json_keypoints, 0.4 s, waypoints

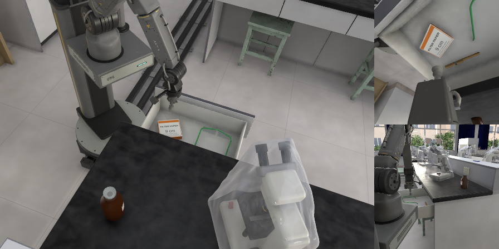R 455 70 167, 0 0 -100, 97 24 0, 40. Camera 1067 -474 1094, -43 46 -78, 64 76 9
{"arm": {"points": [454.8, 69.8, 286.7, 425.5, 62.8, 166.7, 483.8, 77.0, 166.7]}}

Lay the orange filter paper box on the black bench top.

{"arm": {"points": [453.0, 73.1, 187.9, 424.1, 66.4, 67.8, 482.4, 80.5, 68.0]}}
